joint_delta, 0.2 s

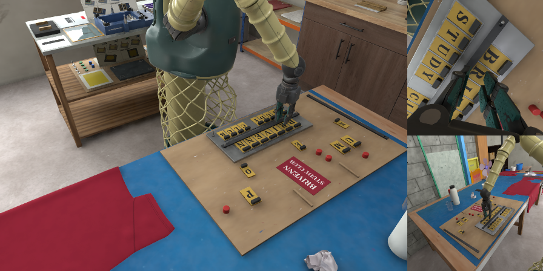R joints 137 24 21 122 -61 -37 -38, 619 -193 74, 0 0 -100, 100 6 0, 28. Torso joints 604. Base. Camera 1056 -1214 845, -50 58 -64, 76 65 0

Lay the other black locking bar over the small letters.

R456478565450504468387500 B500500500
